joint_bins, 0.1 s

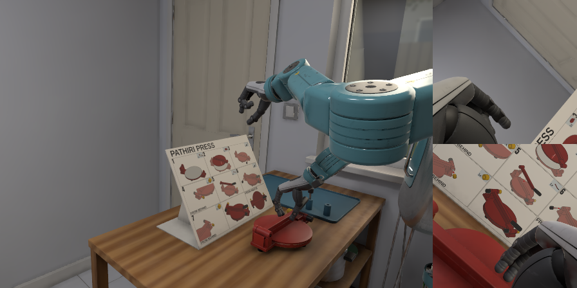R joints 50 0 -87 81 10 -82 92, 431 76 69, 2 6 -100, 100 -9 2, 23, tips 15 28 125, 21 66 125, 4 66 126. L joints 61 61 -57 124 31 -45 51, 532 191 380, 53 -22 -82, -76 32 -57, 18, tips 15 -24 124, 15 -72 126, 6 -44 74. Torso joints 460. Base. Camera 125 905 466, 57 -80 -21, -81 -59 4

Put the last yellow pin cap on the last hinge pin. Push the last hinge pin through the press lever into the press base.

130 129 130 133 130 123 126 62 128 128 128 128 128 128 128 128 128 128 128 128 128 128 128 128 48 128 128 128 128 128 128 128 128 128 128 128 128 128
